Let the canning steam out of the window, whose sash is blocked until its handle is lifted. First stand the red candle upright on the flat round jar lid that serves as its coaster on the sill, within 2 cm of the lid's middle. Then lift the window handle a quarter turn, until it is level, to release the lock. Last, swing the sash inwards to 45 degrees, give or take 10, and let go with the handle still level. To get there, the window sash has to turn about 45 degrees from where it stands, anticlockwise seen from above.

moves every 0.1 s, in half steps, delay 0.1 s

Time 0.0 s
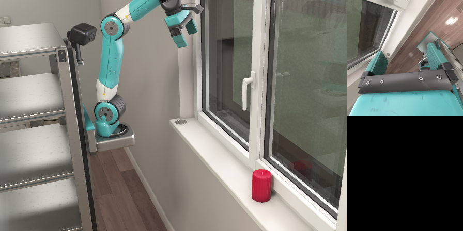C523 R511587629538592512460528413094e442576652

hold
R501502498499498502500
R504506497496492503500
R509514496494484503500
R514524494490474506500
R522534489486464510500
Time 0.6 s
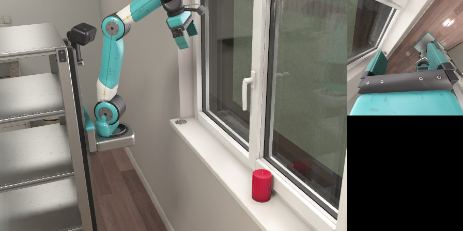C523 R513590628534593512469523408094e444576651

R529544484482454513500
R532550483479448514500
R533554481479444514500
R535554480479442514500
R537556476480440512500
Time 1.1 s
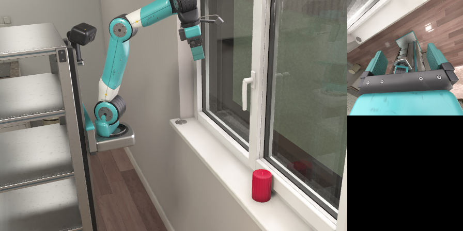C523 R521601624518598507509506401094e451577650

R536558478480440512500
R536558478481442510500
R537560476484440510500
R538560475484440510500
R537560476485440508500
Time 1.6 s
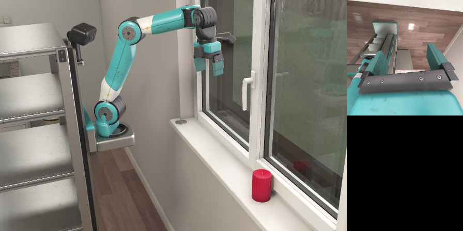C523 R531619617506600496565493424094e461581647

R539562477486438506500
R539564477487440504500
R537566476487440504500
R541568478487438502500
R541568478488438501500
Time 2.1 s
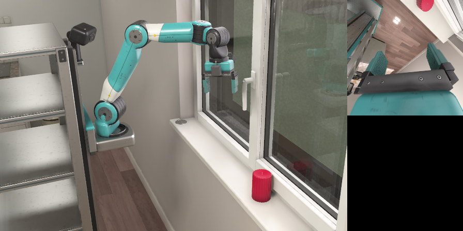C523 R542637611506599487596491472094e467584645

R538570479490438502500
R540572480491438500500
R540574480491436500500
R539574482492438498500
R539576482492438498500
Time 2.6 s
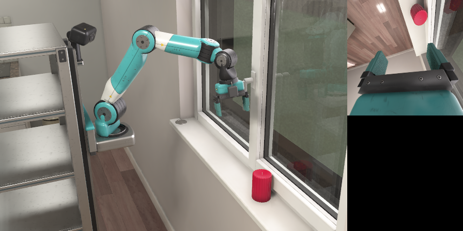C523 R551654606513598484597491524094e473588641

R536576483492438498500
R535578485493436496500
R535578485495438497500
R534576486493438496500
R534578486494438495500
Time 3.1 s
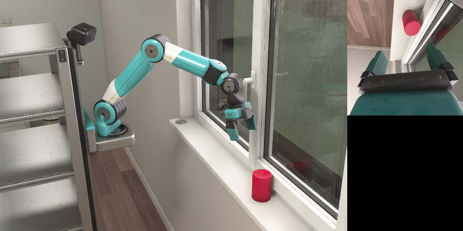C523 R561675602523597489568493573094e481595635

R532580487494436495500
R531578489492438494500
R530576491493440492500
R527574492493440492500
R523566491493448492500
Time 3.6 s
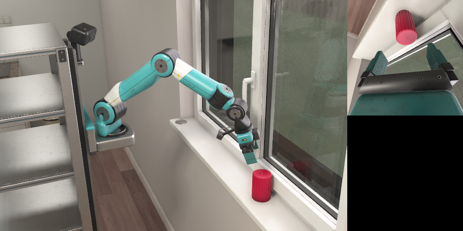C523 R569696598532595499517496598094e490607626

R518556496493456492500
R512540495497468494500
R506524497497480496500
R503512499499490497500
hold
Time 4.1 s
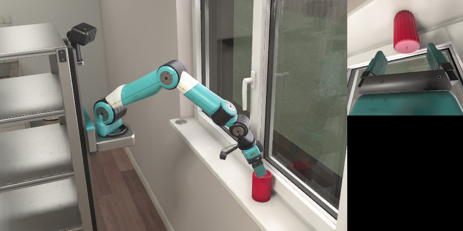C523 R573707597537593506485500599094e495617620

R500500500500500500500
hold
hold
R502504501
R504510502
R509524505
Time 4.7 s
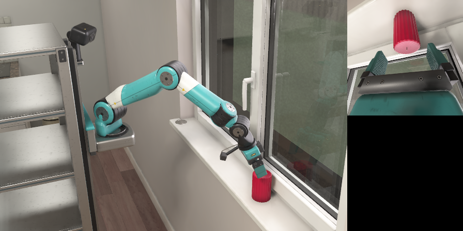C523 R573707597537593506485500599094e496617620

R515536506
R519546507
R520550506
R518544505
R514536503500500500489
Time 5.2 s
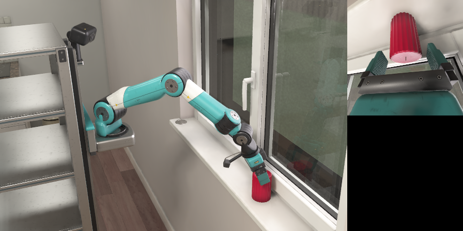C523 R578718599537593506485500599094e501627619

R510524503
R506514501
R502508501
hold
hold
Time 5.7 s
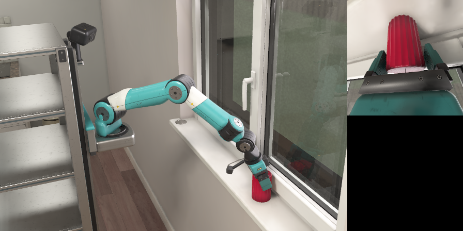C523 R579723599537593506485500599083e503631619

R500498500500500500483
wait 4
R500500500500500500494
hold
hold
R500494500
R496488503
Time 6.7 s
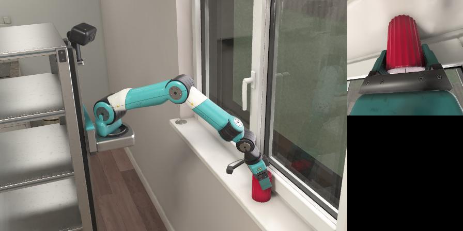C523 R580723599537593506485500599072e503631619

R493480510
R488472519
R475468539500498500500
R463470562
R456478583500496500500
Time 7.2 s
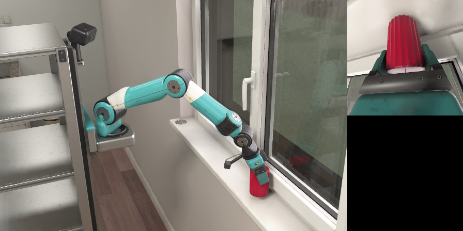C523 R577718603537593506484500599072e500624622

R454482593500496500500
R453486599500494500500
R452490601500492500500
R453492602499492502500
R453492602499492502500
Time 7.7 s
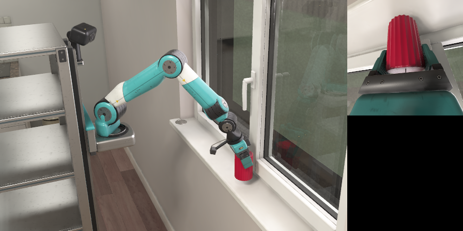C523 R563714631537593508479500598072e495607638

R455494603502490501500
R455496603502488501500
R456494606500488500500
R457496604500488500500
R457496604500488500500
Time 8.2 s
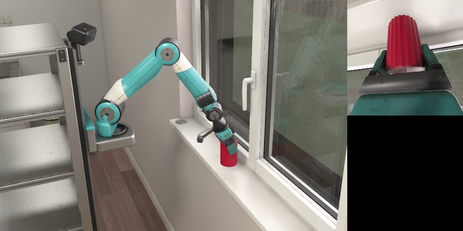C523 R552713658536593511470500595072e491600654

R457496604500486500500
R455496607502486501500
R459498605502486501500
R458498607500486500500
R459498605500486500500
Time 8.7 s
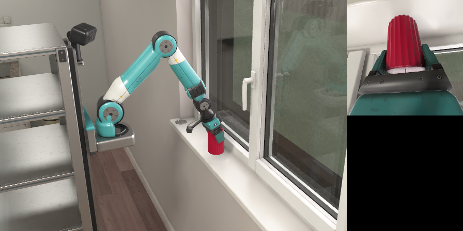C523 R541713684534593515459500591072e487598667

R460498603500486500500
R458498607500486500500
R459498605500486500500
R458498607502486501500
R462500604502486501500
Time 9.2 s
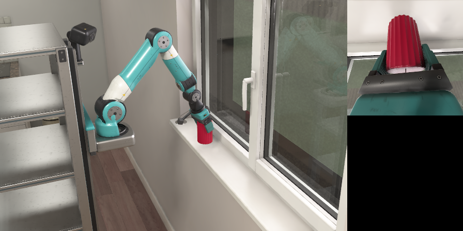C523 R530713712532593519448501585072e481598684

R462498602500488500500
R461498606500488500500
R460500608500488500500
R462500604501488498500
R462500604503490499500
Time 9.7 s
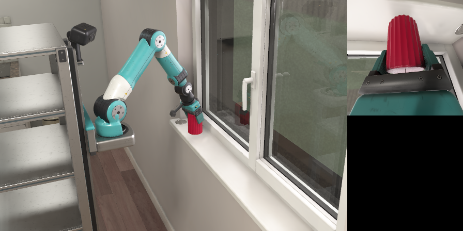C523 R520713740529593522439500579072e474602699

R462500604502492501500
R463500605500492500500
R462500607500492500500
R463502605500494500500
R468504601500496500500
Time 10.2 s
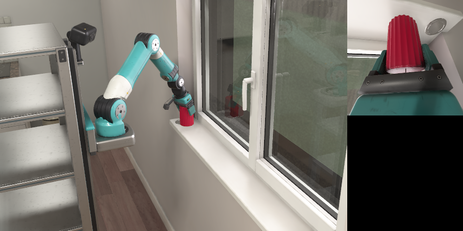C523 R510714768527593525432500574072e467609713

R472504593
R481504571503498499500
R487504552
R493504530
R498504517500500500500
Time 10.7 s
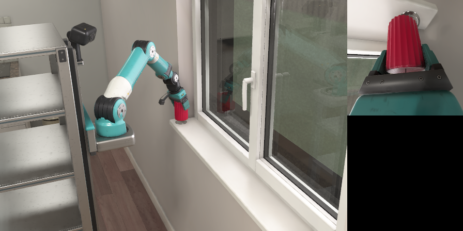C523 R504716789527593526431500572072e462619724

R499502506
hold
R500498500
hold
hold
R500502500
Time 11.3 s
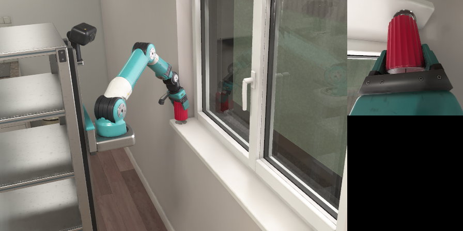C523 R503716792527593526431500572072e462621725

R500508500
R498516499
R498522499
R498522499
R500514500
